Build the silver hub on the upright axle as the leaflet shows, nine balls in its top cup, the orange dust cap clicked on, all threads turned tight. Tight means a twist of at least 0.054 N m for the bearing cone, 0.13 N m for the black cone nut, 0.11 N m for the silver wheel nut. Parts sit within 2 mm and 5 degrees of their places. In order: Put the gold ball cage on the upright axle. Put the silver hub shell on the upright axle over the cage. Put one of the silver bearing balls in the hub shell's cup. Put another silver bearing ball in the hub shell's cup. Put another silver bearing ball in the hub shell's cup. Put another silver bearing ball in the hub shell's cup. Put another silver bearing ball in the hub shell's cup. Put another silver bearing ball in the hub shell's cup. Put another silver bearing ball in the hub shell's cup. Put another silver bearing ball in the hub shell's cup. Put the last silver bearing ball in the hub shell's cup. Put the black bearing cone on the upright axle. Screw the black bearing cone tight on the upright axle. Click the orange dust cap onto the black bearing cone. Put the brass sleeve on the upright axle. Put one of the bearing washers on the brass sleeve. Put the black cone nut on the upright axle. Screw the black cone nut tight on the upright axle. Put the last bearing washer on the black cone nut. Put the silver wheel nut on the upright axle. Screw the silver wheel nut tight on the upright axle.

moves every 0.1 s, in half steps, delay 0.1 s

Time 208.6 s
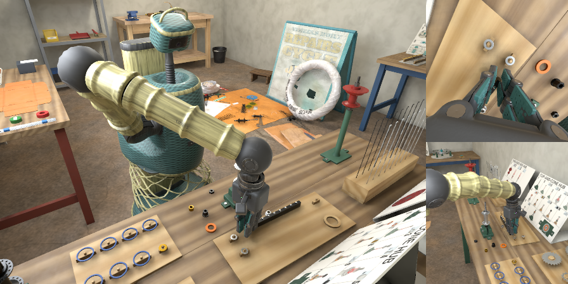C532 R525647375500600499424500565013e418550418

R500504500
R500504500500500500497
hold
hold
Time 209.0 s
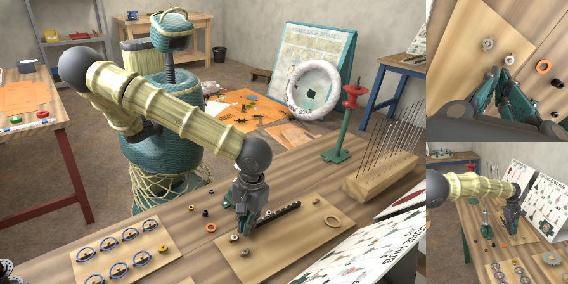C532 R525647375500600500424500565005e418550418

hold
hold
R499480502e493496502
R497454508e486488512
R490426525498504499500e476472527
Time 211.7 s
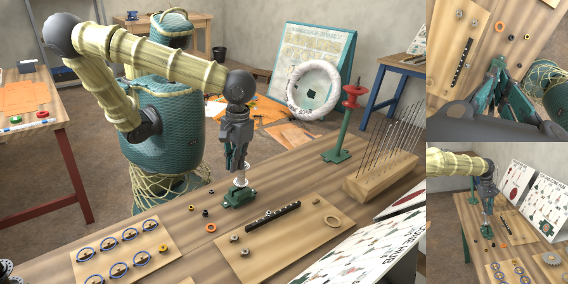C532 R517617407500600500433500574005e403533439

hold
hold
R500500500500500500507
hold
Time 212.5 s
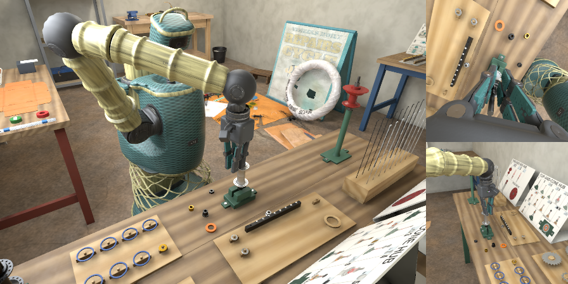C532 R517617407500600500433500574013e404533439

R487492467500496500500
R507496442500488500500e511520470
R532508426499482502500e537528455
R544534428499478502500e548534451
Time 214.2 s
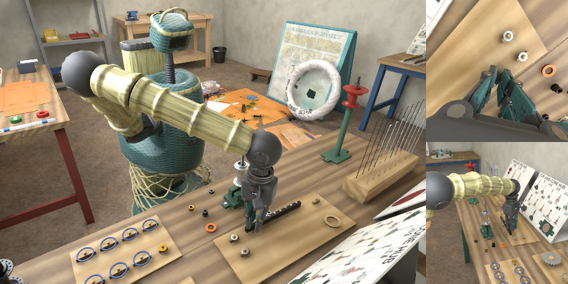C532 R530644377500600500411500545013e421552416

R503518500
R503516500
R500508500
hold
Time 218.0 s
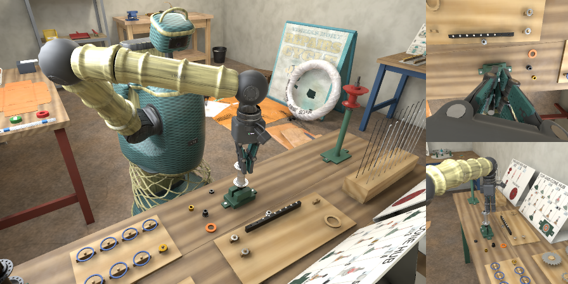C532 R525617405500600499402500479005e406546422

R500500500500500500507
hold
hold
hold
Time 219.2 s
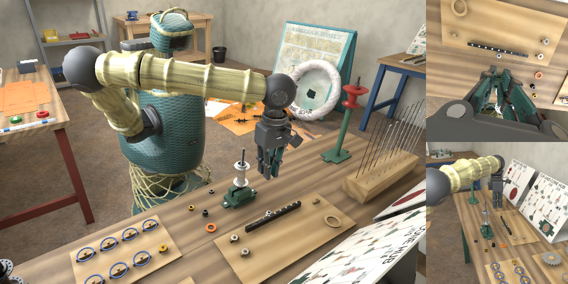C532 R540618400500600500409500458013e421550418

R577558499498456499500e571538477
R570568498498456499500e567542476
R565570498498458499500e563544478
R564570499498460499500e560546481
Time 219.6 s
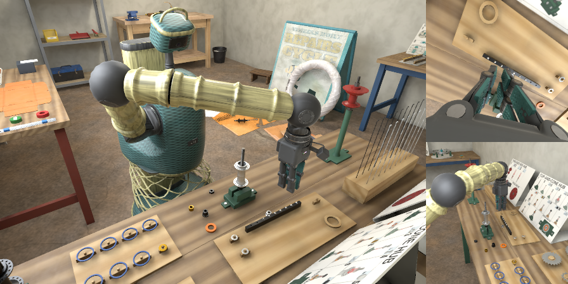C532 R559631399500600500431500428013e438558414

R560564498498462499500e555544485
R544550499498470499500
R528530499498482499500
R512512501
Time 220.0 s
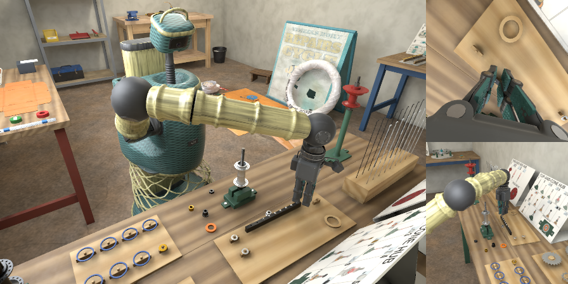C532 R570644399500600500450500413013e450567410

hold
R499500502500498500500
hold
hold
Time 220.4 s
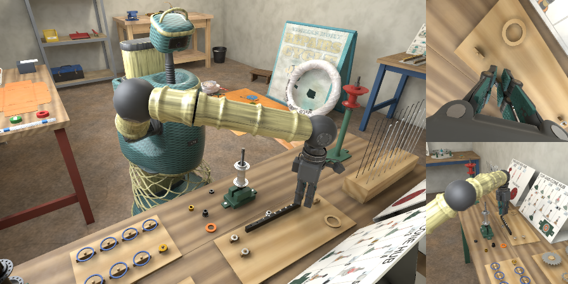C532 R570644399500600500452500412013e451568410

R501508498
R500518497
R501518498
R500508500
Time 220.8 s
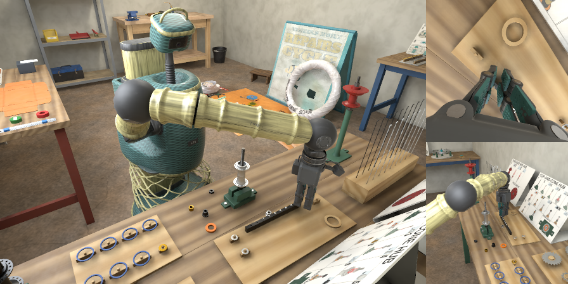C532 R570647398500600500452500412013e452569410

hold
R500500500500500500494
hold
hold
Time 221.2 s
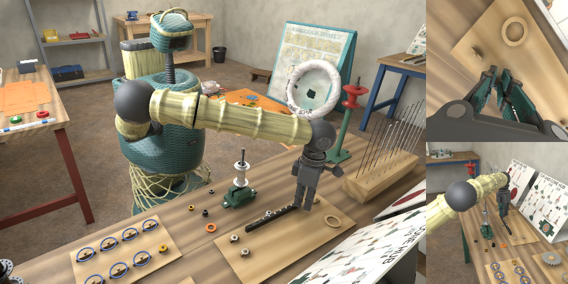C532 R570647398500600500452500412007e452569410

R500500503500500500497
hold
hold
R499482502
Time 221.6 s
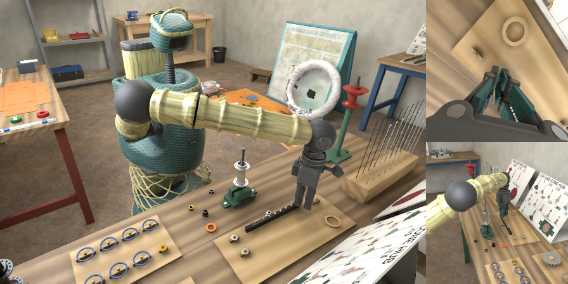C532 R570647398500600500452500412005e452569410

R492462504e485488503
R469444514501504498500e462476503
R446440524500508500500e439466506
R431440530500508500500
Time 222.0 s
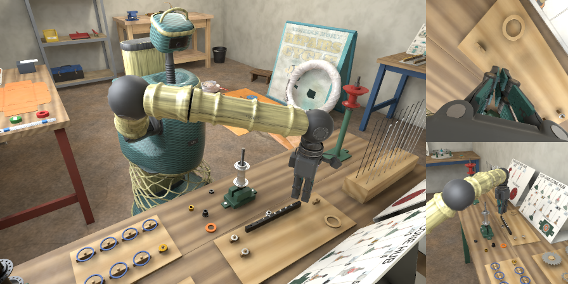C532 R566639400500600500451500413005e448566410

R430444532500508500500
R428442528500508500500
R429440523502508501500e427472509
R432440513502508501500e434480507
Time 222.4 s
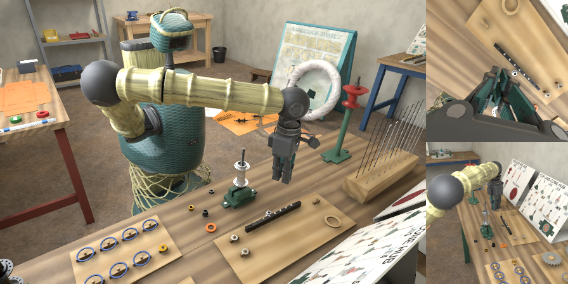C532 R551626407501600499446500416005e432558413

R438444502500508503500e438484508
R454458497500506503500
R474472495
R488488493502502501500
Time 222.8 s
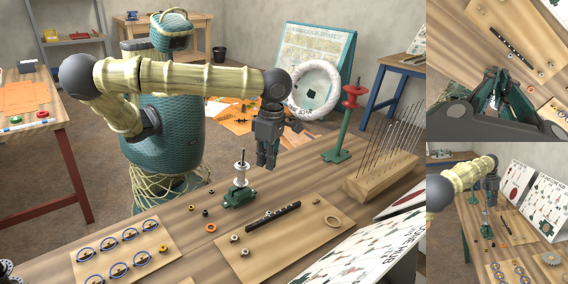C532 R540616407501600500442500419005e420554414

hold
hold
R502500501
hold
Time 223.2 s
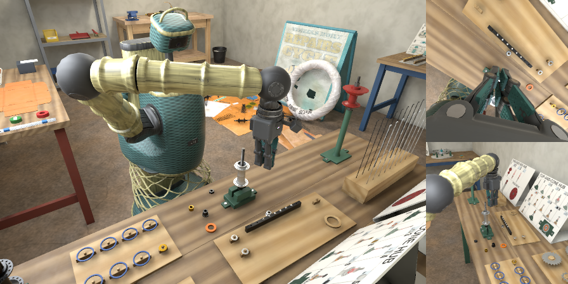C532 R539615406501600500441500419005e418554415

hold
hold
R485500486500536500500
R468502473500572500500e472480519
R450504479500588500500e454476523
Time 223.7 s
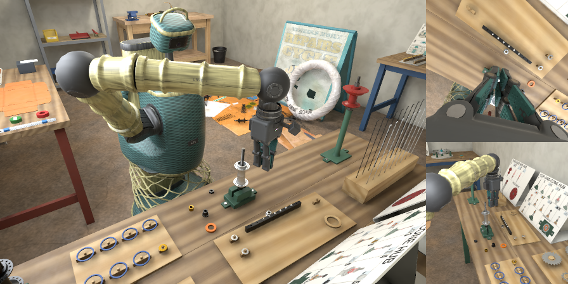C532 R537615404500600500428500431005e417553416

R441510495500586500500e446474527
R450508509500566500500
R463506515500544500500
R483504509500520500500
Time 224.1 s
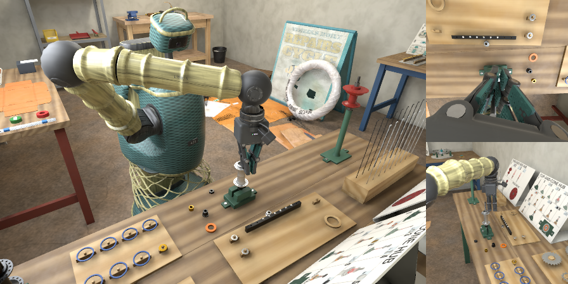C532 R526617404500600499402500479005e407548421

R495500504500506500500
hold
hold
hold
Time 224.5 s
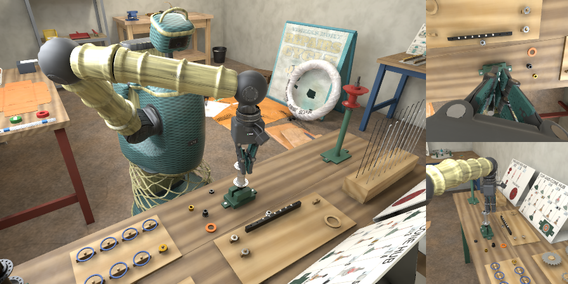C532 R524617405500600500401500485005e405546423

R500500500500500500507
hold
hold
hold
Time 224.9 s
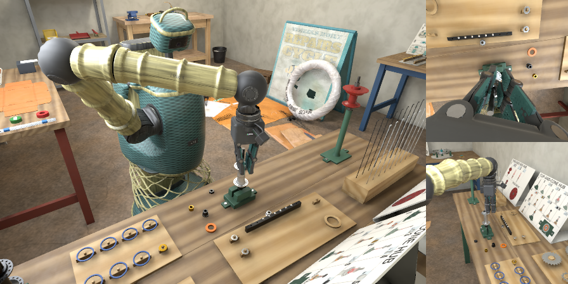C532 R524617405500600500401500485013e405546423

R501498498
R507492485500498500500
R518484471500494500500
R542476472500478500500e541510486
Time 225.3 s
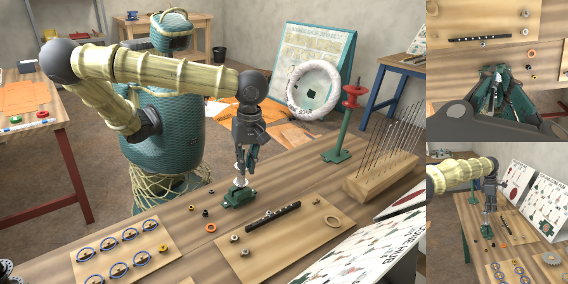C532 R525616402500600500401500483013e406546422

R564478484499462502500e562516482
R573512491499454502500e571524477
R573550494500454500500e569532473
R570570491498454499500e567538469
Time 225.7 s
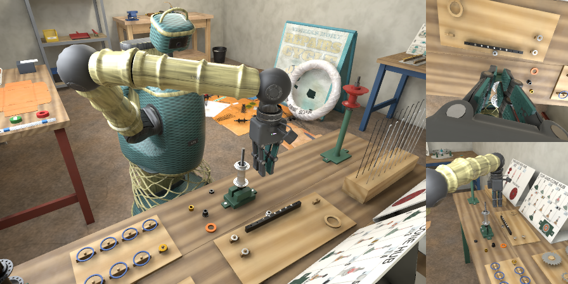C532 R538616399500600500410500457013e417550419

R571574494498454499500e566540470
R569572496498454499500e568542472
R569572496498454499500e568546474
R567570492498456499500e566546478
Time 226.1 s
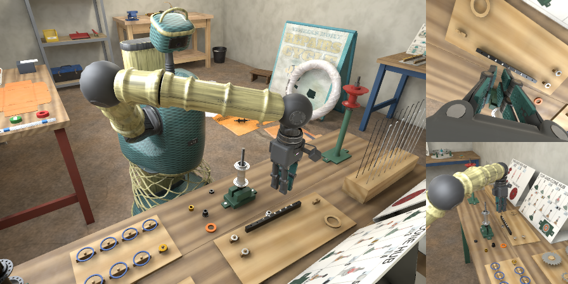C532 R553631397500600500429500429013e432558413

R562564495500460500500e560544481
R546550496498468499500
R531534499498480499500
R513514500500490497500
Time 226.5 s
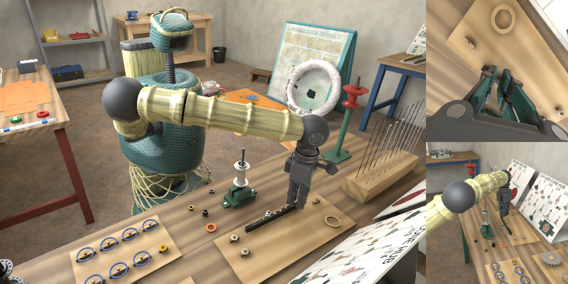C532 R565644396500600500450500413013e445567409

hold
R500500500
hold
hold
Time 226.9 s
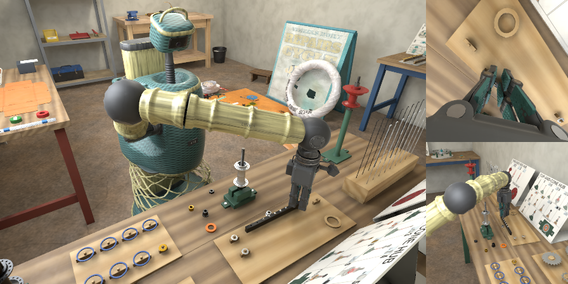C532 R566645396501600500452500412013e446568408

hold
R503508500
R503516500
R503516500
R500508500
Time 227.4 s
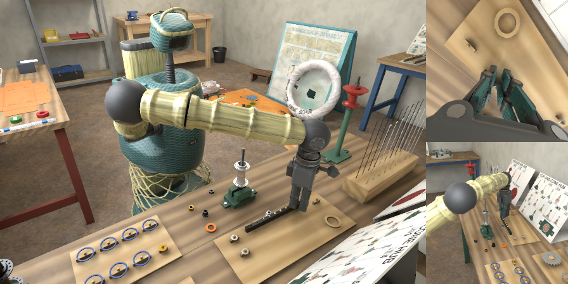C532 R566646396501600500452500412013e447569408

hold
hold
R500500500500500500494
hold
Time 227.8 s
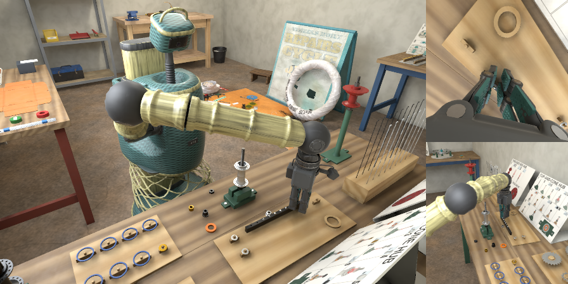C532 R566647396501600500452500412013e447569408

hold
R500500503
hold
R500500500500500500497
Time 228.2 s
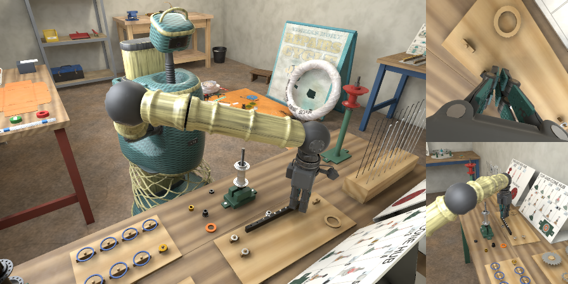C532 R566647396501600500452500412006e447569408

R500500500
hold
hold
R499480502
R494460505500498500500e491488505
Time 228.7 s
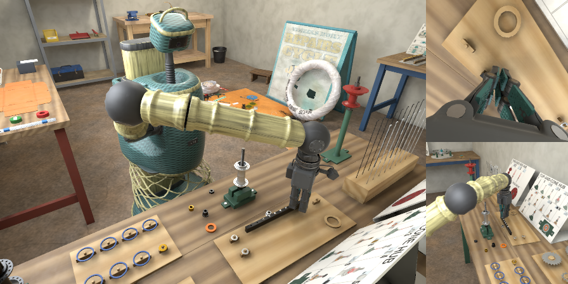C532 R566647396501600500452500412005e447569408

R476442522500488500500e471482505
R455440536499476502500e451476505
R443440544499470502500e439474503
R442438549500468500500e439476503
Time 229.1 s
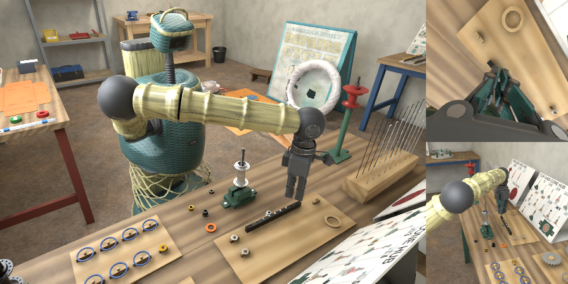C532 R561637400501600500460500408005e441565409

R440440547500468500500e438480505
R440442547500468503500e441484505
R444444545500470503500e446486504
R447446542502472501500
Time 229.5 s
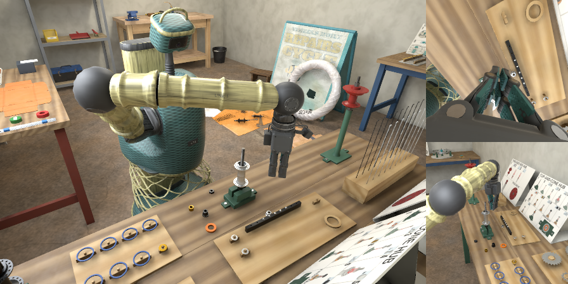C532 R550626409501600499480500402005e427560410

R460460532502478501500
R474476520502486501500
R490490510
R498496503502498501500
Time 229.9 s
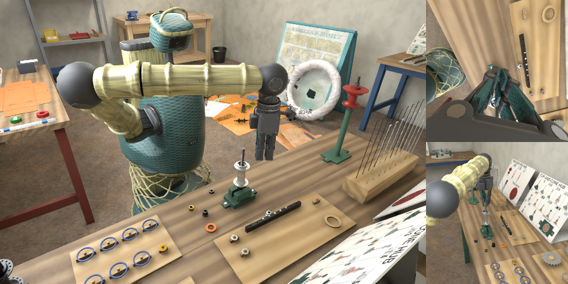C532 R540615417501600500499500400005e419558411

hold
hold
hold
hold
R500500500
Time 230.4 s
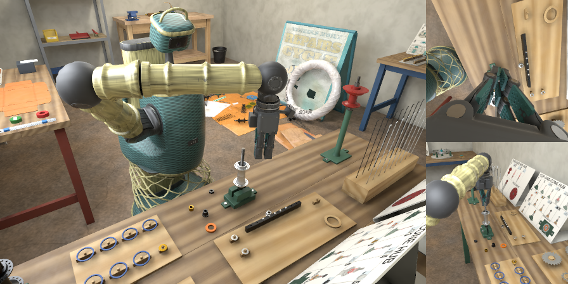C532 R539615417501600500500500400005e418558411

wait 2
R489502511499470502500
R474504520499442502500e479524481
R461506511498432499500e467536471
R459508494500434500500e461538472
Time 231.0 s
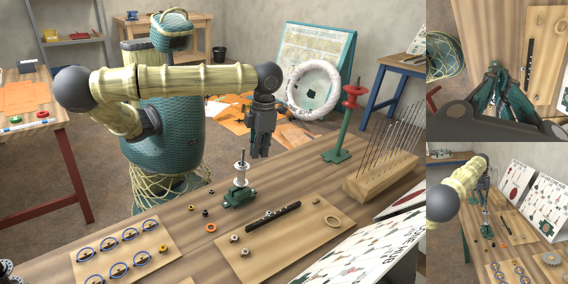C532 R537615419500600500521500402005e416560409

R467508487500446500500e470530479
R480508487500464500500e481524485
R489504491499482502500
hold
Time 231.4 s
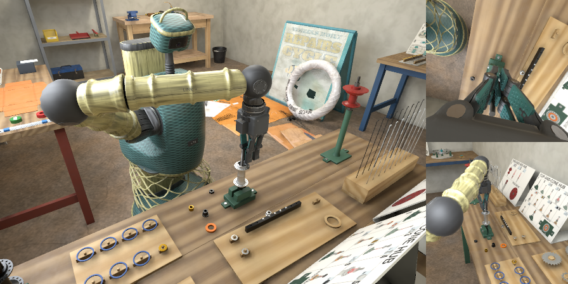C532 R530617417501600500557500418005e410567404

hold
hold
R500500500500500500507
hold
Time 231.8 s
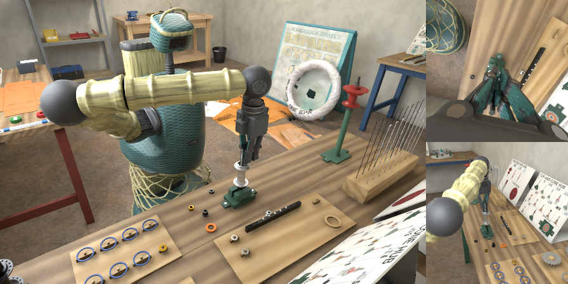C532 R529617417500600500559500419005e409567404

hold
hold
R505498504
R519494512
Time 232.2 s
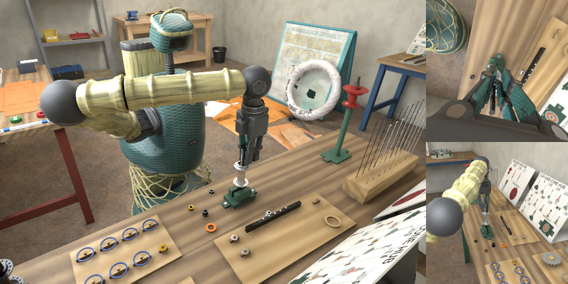C532 R529617417500600500559500419013e409567404

R538494517500498500500
R559506505500490500500
R574524487500482500500e572514493
R569548467500478500500e565530482
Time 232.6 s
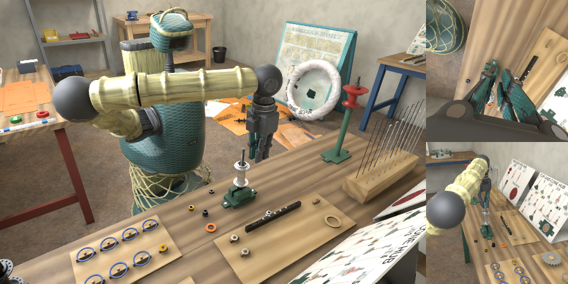C532 R539618418500600500563500422013e417566405

R556564457500476500500e552538479
R547570453498476499500e543542478
R548572451498476499500
R546570450498478499500
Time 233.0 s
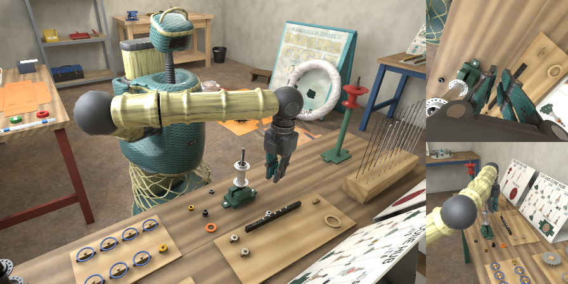C532 R549629410500600501574501433013e429573401

R543564455500480497500
R531546466500486497500
R519530479498490499500e517524491
R509514492e509514495
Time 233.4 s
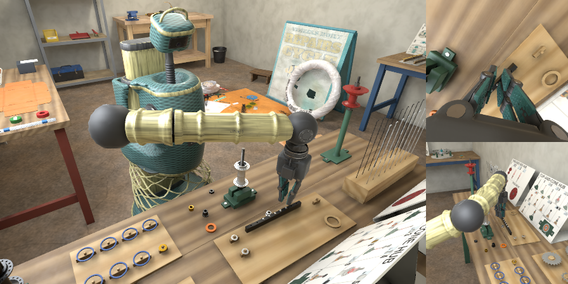C532 R559643401500600501583500445013e438580399

hold
R500498500
R500496500500500500500
hold
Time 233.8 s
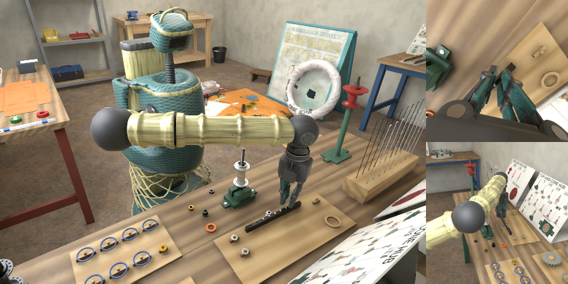C532 R559644400500600500584500446013e439582398

hold
R499500502
hold
R500502500
R500508500
